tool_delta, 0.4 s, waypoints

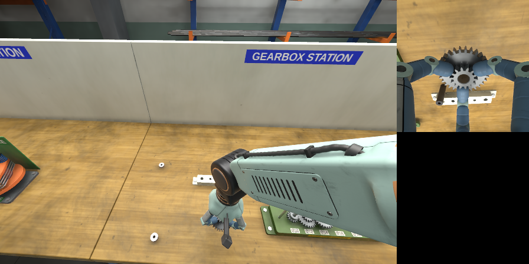R 72 521 184, -1 100 0, -80 -1 60, 30, tips 0 -23 132, 21 11 132, -20 12 132. Base. Camera 646, 0 66 75, 100 0 0

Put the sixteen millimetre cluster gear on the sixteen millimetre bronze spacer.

R405385476501500497485t500507496i489494493m511494493 B500500500
